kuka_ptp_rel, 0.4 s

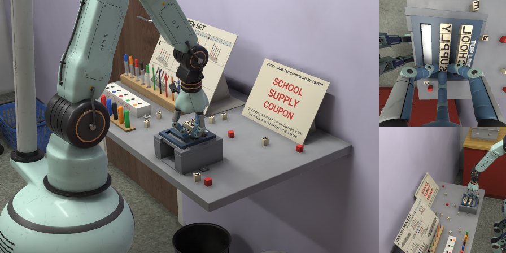R joints -6 10 131 11 28 24, 350 62 99, 5 11 -99, 89 -46 0, 12, tips 0 -18 146, 15 10 145, -5 2 141. Torso joints 291. Base. Camera -531 -1244 868, 50 75 -43, 82 -57 -4

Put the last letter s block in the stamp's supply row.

PTP_REL {A1 0.11, A2 -0.77, A3 -0.96, A4 -0.50, A5 1.71, A6 0.48}
GRIP(16.4)
SET_index({index_x 1.4, index_y 0.4, index_z 0.2})
SET_middle({middle_x -0.3, middle_y 1.0, middle_z 0.2})
